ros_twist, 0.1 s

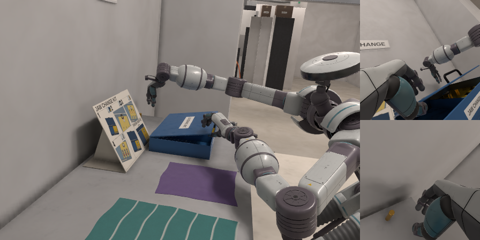R 938 -635 121, 1 -5 -100, 34 -94 5, 32, tips 22 32 153, 34 84 154, 9 84 154. L 623 -109 139, 42 -70 -58, -43 41 -80, 28, tips 21 -34 153, 34 -82 154, 9 -83 155. Base. Camera 795 1386 598, -2 -96 -27, -100 0 8

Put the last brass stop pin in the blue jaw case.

right_twist: {linear: {x: 0.123, y: 0.041, z: -0.039}, angular: {x: 0.00, y: 0.00, z: 0.00}}
right_gripper: {position: 0.031}
right_thumb: {thumb_x: 0.000, thumb_y: 0.000, thumb_z: 0.000}
right_index: {index_x: 0.000, index_y: 0.000, index_z: 0.000}
right_middle: {middle_x: 0.000, middle_y: 0.000, middle_z: 0.000}
left_twist: {linear: {x: -0.011, y: 0.003, z: -0.045}, angular: {x: 0.13, y: -0.01, z: -0.09}}
left_gripper: {position: 0.025}
left_thumb: {thumb_x: 0.000, thumb_y: 0.000, thumb_z: 0.000}
left_index: {index_x: 0.000, index_y: 0.000, index_z: 0.000}
left_middle: {middle_x: 0.000, middle_y: 0.000, middle_z: 0.000}
cmd_vel: {linear: {x: 0.000, y: 0.000}, angular: {z: 0.00}}
